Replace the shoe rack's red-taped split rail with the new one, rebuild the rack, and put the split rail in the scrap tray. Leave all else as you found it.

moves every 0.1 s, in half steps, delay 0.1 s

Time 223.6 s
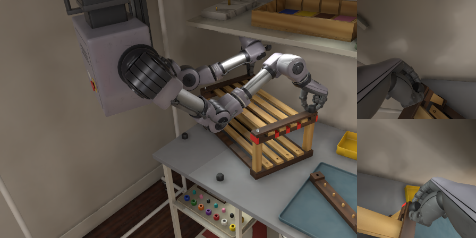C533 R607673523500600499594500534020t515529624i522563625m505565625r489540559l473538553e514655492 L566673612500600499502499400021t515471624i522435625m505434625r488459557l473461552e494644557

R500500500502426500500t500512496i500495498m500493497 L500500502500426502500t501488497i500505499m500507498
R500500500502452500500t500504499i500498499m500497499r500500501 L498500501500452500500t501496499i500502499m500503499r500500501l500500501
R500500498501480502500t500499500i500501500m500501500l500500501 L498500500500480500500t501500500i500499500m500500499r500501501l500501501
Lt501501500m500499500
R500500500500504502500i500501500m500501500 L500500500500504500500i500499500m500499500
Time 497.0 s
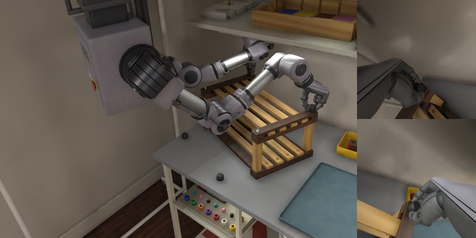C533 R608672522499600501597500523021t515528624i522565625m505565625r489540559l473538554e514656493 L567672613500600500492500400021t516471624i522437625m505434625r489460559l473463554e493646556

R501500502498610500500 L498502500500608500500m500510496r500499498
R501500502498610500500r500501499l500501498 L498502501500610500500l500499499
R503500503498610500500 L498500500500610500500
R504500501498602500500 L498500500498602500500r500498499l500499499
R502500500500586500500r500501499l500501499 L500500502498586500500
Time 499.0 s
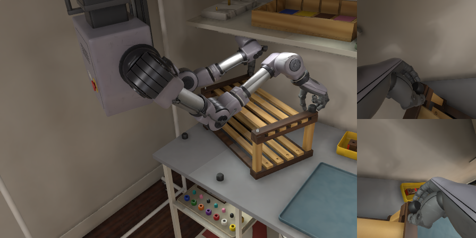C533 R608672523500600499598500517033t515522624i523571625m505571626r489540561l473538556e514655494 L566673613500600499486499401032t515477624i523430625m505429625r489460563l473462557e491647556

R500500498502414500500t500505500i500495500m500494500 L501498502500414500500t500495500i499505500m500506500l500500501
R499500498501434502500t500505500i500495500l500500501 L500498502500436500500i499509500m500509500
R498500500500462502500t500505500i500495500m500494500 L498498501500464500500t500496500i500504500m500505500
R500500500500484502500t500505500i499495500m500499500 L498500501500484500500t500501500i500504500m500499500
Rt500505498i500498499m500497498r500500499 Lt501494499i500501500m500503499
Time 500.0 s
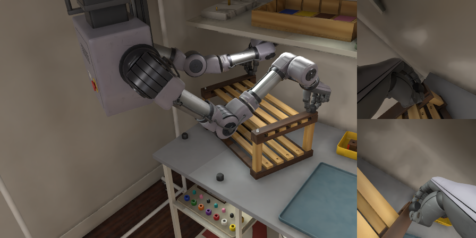C533 R608672522500600500582500557021t514529624i522564625m505566625r489540563l473538557e518656487 L567672613500600500528500404022t515472624i522436625m505435625r489460563l473462557e499637560

R501500502498606500500r500500497l500500498 L498500500502606500500t500484495i499507498r500500497l500500498
R501500502498610500500l500500498 L498500500502610499500t500483495i499508498m500509497r500499497l500500498
R501500502498608500500r500501497l500500498 L498500500500608498500l500499498
R501500502498610500500 L498500500500610500500r500499498l500499498
R502500500498610500500r500501497l500501498 L498500500500610500500
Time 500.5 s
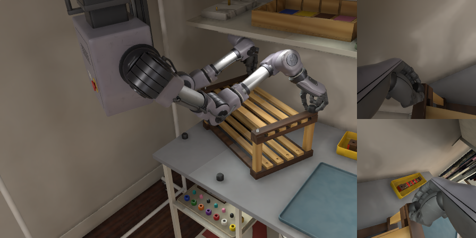C533 R608673523500600501594501465021t515529624i522564625m505565625r488541559l473538554e514650500 L566672613500600500438500422021t515471624i522436625m505435625r488459558l473462554e485654557

R502500500498602500500 L498500500500602500500m500509496r500499498l500499498
R502500500500588500500 L498500501498588500500
R500498498500566500500t501510497i500495498m500494498r500501500 L500500502498566500500t500490498i500505499m500506498
R499498498500536500500t500502500i500499500m500499500r500500501l500500501 L500500500498538500500t500498500i500501500m500501500r500501501l500501501
R499498498500516500500t500499500i500501500m500501500 L500500500498516500500t500501500i500499500m500499500
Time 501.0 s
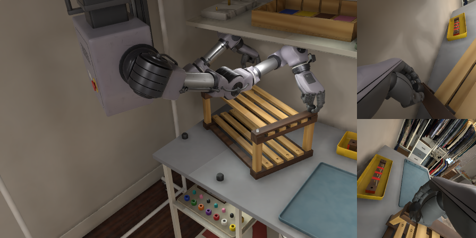C533 R608673523500600500536500407021t515529624i522564625m505566625r488542556l473539552e528629506 L566672613500600501400500494021t515472624i522437625m505435625r488458556l472461551e481656572

R500500500 Lm500499500
R501500502500488500500t501500500i500501500m500501500 L500500500498488500500i500499500m500499500
R500500502500460500500t501500500i500501500m500501500 L500500500498460500500t500501500i500499500m500499500
R498502501500430500500t500496500i500504500m500504500 L500502498500432502500t500503500i500496500m500496500
R496502499500410500500i500504500m500504500 L502502499500410502500t500504500i500495500m500496500r500500504l500500503
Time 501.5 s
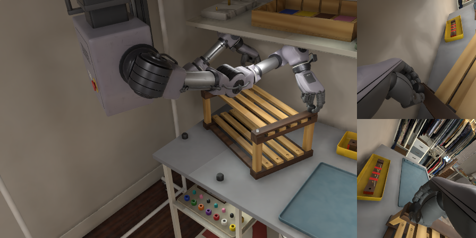C533 R609672523500600500542500409025t515527624i522566625m505568626r488542557l473539553e527631506 L566672613501600500401501488025t515474624i522435625m505433626r488459557l473462553e480656571

R498500500500398500500 L502500499500396500500t500503500r500501506l500501505
R498500500500394500500t500499500i500502500m500501500r500499502l500499501 L502500500500392500500r500501506l500501505
R499500498500392500500m500499500r500499505l500499503 L504498501502392500500i500499500r500500505l500500504
R499500498500392500500r500499506l500499505 L504498501502392500500r500500503l500500502
R499500498500392500500r500499506 L504500499502392500500
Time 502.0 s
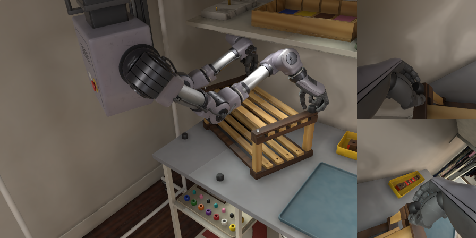C533 R608673523499600500598501478033t515523624i523570625m505571626r488541559l473538554e513652499 L566673613500600499449499414033t515477624i523430625m505429626r489460564l473462558e487653556

R498500500500392500500l500500503 L504500501502392500500
R500498500500398500500t500503500i500497500m500497500r500500503l500500502 L503498503502398500500t500497500i500503500m500504500
R500498498502412500500t500505500i500495500m500494500 L501496502500412500500t500495500i499505500m500506500
R500498498502436500500 L500498502500436500500t500495500i499505500m500506500
R500498498502468500500t500504500i500495500m500494500 L498500501500468502500t500495500i499506500m500501499
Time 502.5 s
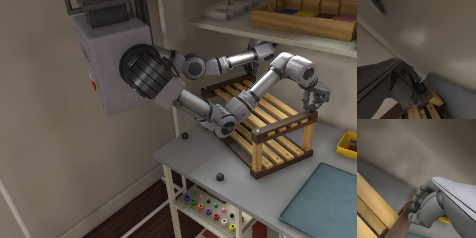C533 R608673522501600499576500565028t515525624i522568625m505568626r489540566l473537559e520656486 L567673613501600500538500408028t515475624i522432626m505432626r489460566l473462559e500634561

Rt500502500i500499500m500498499 Lt500499500i500503500m500502499
R498502500500498502500t501509498i500496499m500495498r500500498l500500499 Lt501493498i500503499m500505498
R498502500500500502500t502516495i499493497m500493496r500500497l500500497 L500500500500500500500t501487496i500505498m500508498r500500497l500500498
Rt502519494i499491497m500491496 Lt501486496i500506498
Rt501517495m500491496r500500497l500500497 L500500500m500507498r500500497l500500497
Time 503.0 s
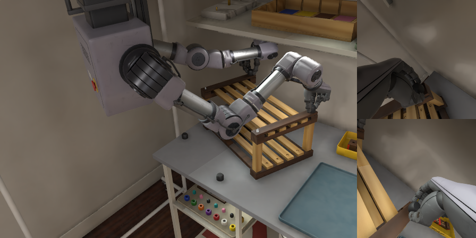C533 R607672522500600500566500575023t515528624i522566625m505565626r489540565l473537558e522655483 L566672613500600500551500414023t515473624i522435625m505434625r489460565l473462559e503628563

R500500500500510500500t501512497i499493499m500492498r500500497l500500498 L500500500500510500500i499507498r500500497
R500500500500536500500l500500498 L500500498500536500500l500500498
R500500502500564500500r500500497l500500498 L500500498500564500500t501486496m500508497r500500497l500500498
R500500502500586500500t502514496i499492498m500492497l500501498 L498500500500586500500t501485496r500499497l500500498
R501500502500602500500t502516495i499491497m500491496r500501497l500501498 L498500500500602498500t501483496i499508498m500509497l500499498
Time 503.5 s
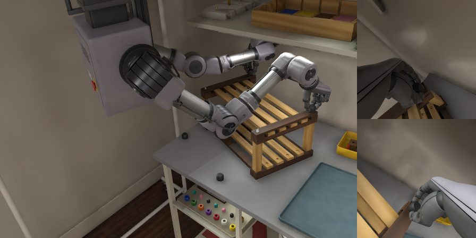C533 R608672522500600500583500556022t514528624i522565626m505565626r489540560l473537555e518656487 L567673613500600500528500404022t515472624i522435625m505435626r489460560l473462555e498637560

R501500502498608500500t502518495i499490497m500490496l500501498 L498500500500606500500t501482495i499509498r500499498l500499498
R501500502498610500500r500501498l500501498 L498500500502610500500r500499498l500499498
R501500502498608500500r500501498 L498500500500608500500i499509497l500499498
R501500502498610500500l500501499 L496500499500610500500
R501500502500610500500 L498500501500608500500r500499499l500499499
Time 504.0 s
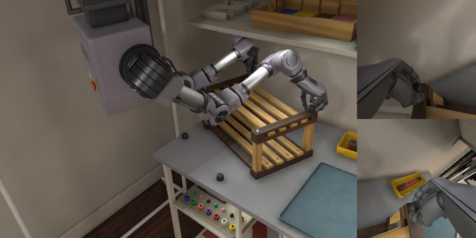C533 R608673522500600500594501465022t514528624i522565625m505564625r488542557l473539552e514650500 L566673613500600500437500422022t515472624i522435626m505435626r488458557l473461552e485654557

R502500500500602500500 L498500500500600500500
R502500500498588500500 L498500500498588500500
R502500500498564500500t502511497i500495499m500494498r500501500 L500500502498566500500t501489497i500505499m500506498
R500500498500536500500t501502500i500499500m500499500r500501500 L500500502498536500500t500498500i500501500m500501500
R499500498500514502500t500499500i500501500m500501500r500499500 L500500500498514500500t500501500i500499500m500499500
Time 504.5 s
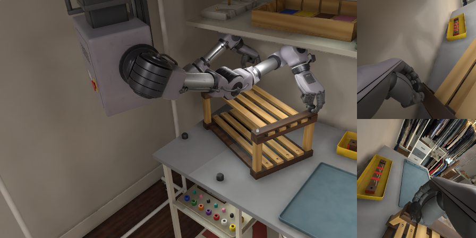C533 R608673523501600500536499407022t513528624i522565625m505565625r488542556l472540551e528629506 L566673613500600501400501495022t516472624i522435625m505435626r488457556l472460551e480656572

R498500500500504502500r500499500 L500500500498504501500
R500500502502490500500t500499500i500501500m500501500 L500500500498490501500t499501500i500499500m500499500
R501500502502460500500i500501500 L500500500500460500500m500499500
R500500502500430500500t500496500i500504500m500504500 L500502498500430500500t500504500i500496500m500496500
R496502499500408500500i500505499m500504499 L500502498500408500500
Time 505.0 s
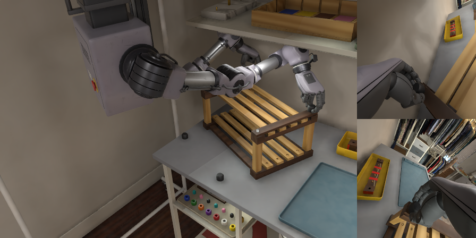C533 R609672523500600500541500409026t513526624i522567626m505567626r488542556l472540551e527631506 L566672613500600500401501489027t515475625i522433626m505433626r488457556l472460551e481656571

R496500499500398500500i500503500m500504499 L502500500500396500500t500502500m500497500r500501502l500501501
R497500497498392500500t501499500m500502500r500499503l500499502 L502500499500392500500r500501505l500501504
R499498498499392498500r500499505l500499504 L504498499500392500500r500501505l500501504
R499500498500392498500t501500500r500498506l501498505 L504498501500390500500r500501506l500501505
R500500498500394500500m500499500r500499506l500499505 L504498501502392500500r500501505l500501504
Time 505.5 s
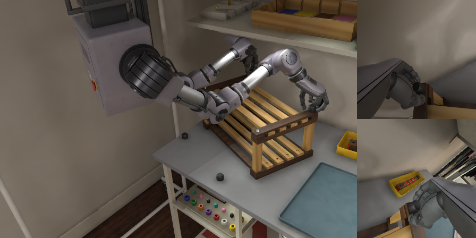C533 R608673523500600500598500479034t514522624i523571625m505572625r488541559l473539553e513652499 L566673613501600499449499414033t515477625i523430625m505429626r488458560l473461554e486653556

R500498500500394500500t501501500r500500505l500499504 L503498503501392502500r500501504l500501504
R500498500500398500500t501503500i500497500m500497500r500500504l500500503 L503498503501398502500t500496500i500503500m500504500r500501503
R498500500501412502500t501507500i499494500m500495500 L501498502500412500500t500494500i499505500m500506500
R500498498501436502500t500505500m500495500r500500501 L500498502500436500500t500494500i499505500m500506500
R500498498501462502500t500504500i499494500m500494500 L498498501500464500500t500495500i499506500m500507499
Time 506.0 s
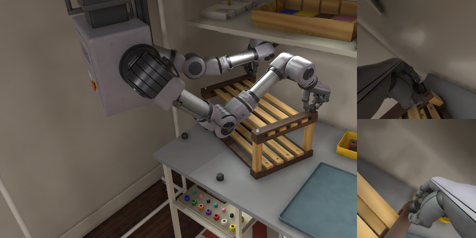C533 R607673522501600499576500565028t515525624i522568626m505569626r489540566l473537559e519656486 L567673613501600500538500408027t515474625i522432625m505432626r489460566l473463559e500634561

Rt500501500i500498500m500499500 L498498501500486500500t500498500i500501500m500503499
R498502500500496502500t500509498i500496499m500497498r500500498l500500499 Lt501490497i500503498m500505497r500499498l500500499
R500502500500510500500t501516496i500493498m500494497r500500497l500500497 L500502500500510500500t502483495i500506498m500508497r500500497l500500497
R500500500500540500500t501519494i499491497m500492496r500500497 L502502499500540500500t502480493i499508497m500509496r500500497
R500500500500570500500m500492497r500500497 L500500498500570500500t501484495i499507498r500500497
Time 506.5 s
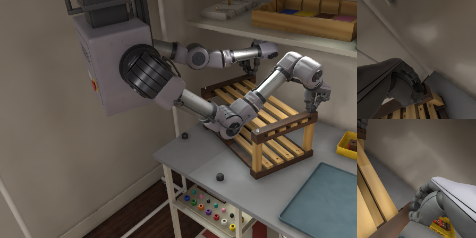C533 R608672522500600500566500575022t515528624i522565626m505566625r489540565l473538558e522655483 L566673613501600500551500414021t515471624i522436625m505434626r489460564l473462558e503628563

R500500502500592500500t503519494i499490497m500490496r500500497l500500498 L499500498500592500500t500488497i500505499m500508497r500500497l500500498
R501500502500604500500m500490497r500500497l500500498 L498500500502602500500t500486496i500506499m500508497r500500497l500500498
R501500502500608500500r500500497l500500498 L498500500502606500500t500483495i499507498m500509497r500500497l500500498
R501500502498608500500r500501497l500501498 L498500500500608500500r500499497l500499498
R501500502498608500500 L496500499500608500500r500499497l500499498
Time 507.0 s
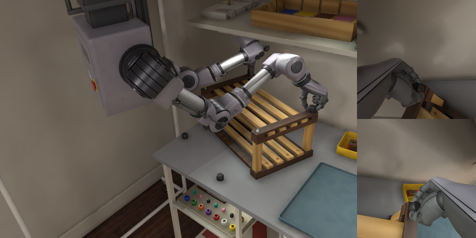C533 R608673522499600501600501503021t514529624i522564625m505566625r489540560l473538555e513654496 L566673613500600500472500404020t516471624i522436625m505435625r489460560l473462555e490649555

R501500502498608500500r500501498l500501498 L496500499500608500500m500510496l500499498
R502500500498610500500 L498500500500608500500
R502500500498604500500 L500500502500604500500r500499499l500499499
R502500500500586500500r500501499l500501499 L500498502498586500500
R502500499500564500500t502511497i500494498m500494498 L498498500498564500500t500489497i500504499m500506498
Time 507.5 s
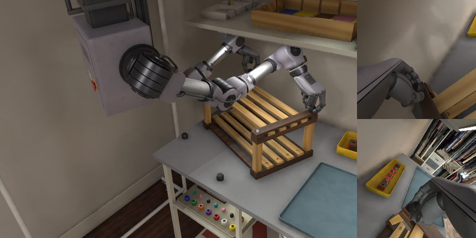C533 R608673523500600500558500418021t514529624i522564625m505566625r488541557l473539552e523638505 L566673613500600501405500470020t516471624i522437625m505435625r488459557l473461552e481657566

R500500498500536500500t500502500i500499500m500499500r500500501l500500501 L500498500498536500500t500498500i500501500m500501500r500501500l500501500
R499500498500514500500t500499500i500501500m500501500r500499501l500499501 L500498500498516500500t500501500i500499500m500499500r500501501
hold
R500500502500490500500t500500499i500501500m500501500 L500500500498490501500t500500499i500499500m500499500
R500500502500460500500t500500499i500501500m500501500 L502500500498460501500t500501500i500499500m500499500
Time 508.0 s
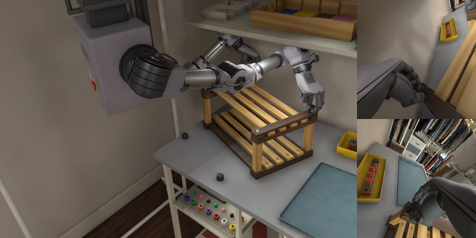C533 R608673522500600500530500405024t514527624i522565625m505567626r488541557l473539553e530626506 L566673613501600501400501501024t516473625i522435625m505433626r488459557l473462552e480656573

R500502502500430500500t500496500i500504500m500504500 L502502499500430500500t500504500i500496500m500496500
R496502499500410500500t500495500i501506499m500505499r500499503l500499503 L500502498500410500500t499504500i501494500r500501503l500500503
R498500500500398500500r500499506l500499505 L502500499500396500500m500497499r500501506l500501505
R498500500500394500500t501499500i500502500m500501500l500499505 L502500500500392500500i500498500l500500506
R499500498498394500500m500499500r500500505l500500504 L504500499502392500500r500500505l500500504
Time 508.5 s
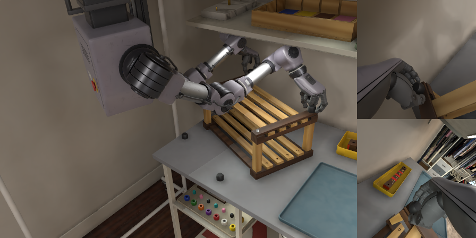C533 R608673523499600500582501442034t514523624i523571625m505572625r489540560l473538555e517646503 L566673613500600499420500440033t515477624i523429625m505429626r489460560l473462554e483656560

R499500498500390500500 L504500501501390502500r500500503l500500503
R499500498500390500500m500499500r500500502 L504498501502390500500
R498498500500392500500r500500501 L504498501502392500500t500499500r500500501
R498498500500398500500t500502500i500498500m500498500r500500501 L501500502500398500500t500497500i500502500m500502500r500500501
R500498498502414500500t500505500i499494500m500495500 L501498502500414500500t500494500i499505500m500506500
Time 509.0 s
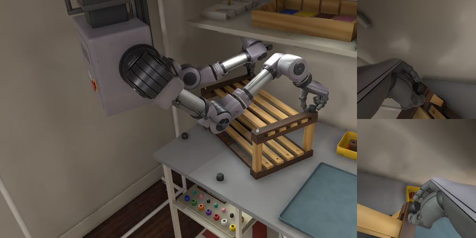C533 R607673523500600499593500537033t515523624i523571625m505571625r489540565l473538559e515656491 L567673613500600500506500400034t515478624i523429625m505429625r489460565l473462559e495643557

R500500498502436500500t500508500i499491500m500492500 L500498502500436500500i499508500m500509500
R500500498501466502500t500503500i500495500m500496500 L498498501500466502500t500496500i500504500m500505500
Rt499500500i500499500m500499500 Lt500501500i500505500m500499500
Rt500507498i500497499m500497499r500500499l500500499 L500500500500500500500t501493499i500501500m500502499
Rt501514496i500493498m500494497r500500497l500500497 Lt501486497i500504499m500506498r500500497l500500498
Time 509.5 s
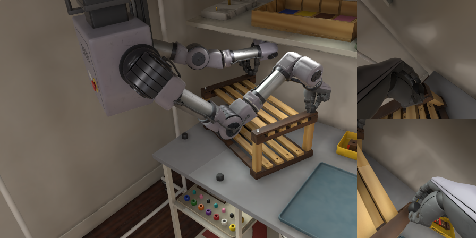C533 R608672522500600500566500575025t515526624i522566626m505567626r489540566l473538559e522655483 L566672613500600500552500414025t515475625i522435625m505434626r489460566l473462559e503627563

Rt501512497i500494498 Lt502483495i500505498m500508497
R500500500500502500500t501512497i499493498m500493498r500500497 L500502500500502500500t501487496m500506498r500500497l500500497
R500500500500522500500r500500497l500500498 L500502500500522500500t501486496i499507498m500508497r500500497
R500500502500550500500l500500498 L500500498500550500500m500508498l500500498
R500500502500578500500r500500497l500500498 L499500498500578500500t501485496r500500497l500500498
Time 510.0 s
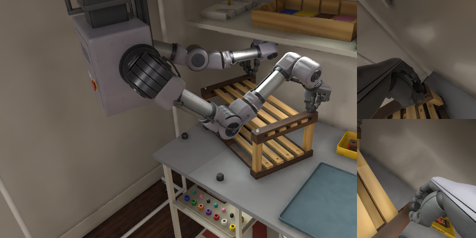C533 R608673522500600500570500571022t515528624i522564625m505566625r489540562l473538556e521656484 L567673613500600500546500411022t515472624i522435625m505434625r489460562l473462556e502630562

R500500502500598500500t502514496m500493497r500501497l500501498 L499500498500598500500t501483496i499508498m500509497r500499497l500500498
R500500502498608500500t502516496i499492498m500492497l500501498 L497500497500606500500t501481495i499509498l500499498
R501500502498608500500t502517495m500491497r500501497l500501498 L497500497502608500500m500510496r500499497l500499498
R501500502498608500500r500501498l500501498 L498502500502608499500t501481494i499509497r500499498l500499498
R501500502498610500500t502517495 L498502500500610498500l500499498
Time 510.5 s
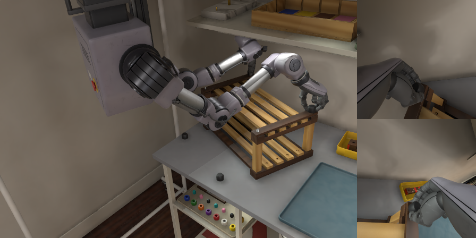C533 R608673523499600500600501494022t515528624i522564625m505566625r488541558l473539553e513654497 L566673613500600500463500407022t515472624i522436625m505435625r488459558l473461553e489651555

R501500502498608500500r500501499l500501499 L498500501500608500500
R502500500500608500500 L498500501500608500500r500499499l500499499
R502500500500596500500 L498500501500596500500
R502500500500576500500t502515496i499493498m500492497r500501500 L498500500498578500500t501484495i499507498m500508497
R500500498500550500500t501506499i500497499m500497499r500501500 L500500500498552501500t500493498i500503499m500504499
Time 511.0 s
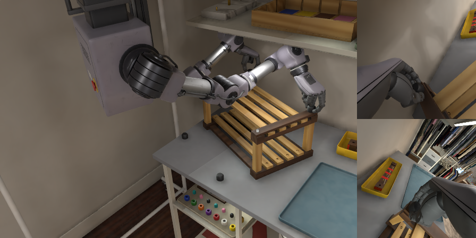C533 R608673523500600500552500415021t515529624i522564625m505566625r488542556l472540551e524636505 L566673613500600501403501477022t515472624i522436625m505435625r488458556l472460551e481657567

R500500498500524500500t500499500i500501500m500501500r500499500 L500500502498524501500t500501500i500499500m500499500r500501501
Rr500499500
Ri500501500m500501500 L500500500498500500500i500499500m500499500
R500500502500476500500t500499500i500501500 L500500500498476500500t500501500m500499500
R500500502500444500500t500498500i500502500m500502500 L500500500500444500500t500502500i500498500m500498500
